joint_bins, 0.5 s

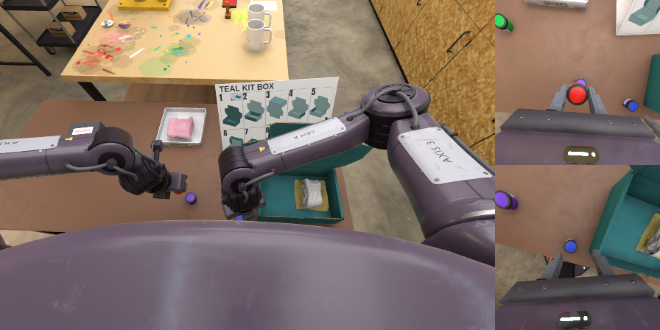R joints 75 5 -110 111 -77 -27 173, 277 22 114, 10 0 -99, 39 -92 4, 58. L joints 83 71 -116 134 -57 -36 -36, 333 238 147, 26 -1 -97, 0 -100 1, 39. Torso joints 830. Base. Camera 118 5 740, 45 2 -89, 5 -100 0

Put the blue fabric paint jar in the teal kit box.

124 111 112 109 145 126 120 127 129 128 128 129 127 128 129 0 127 128 128 128
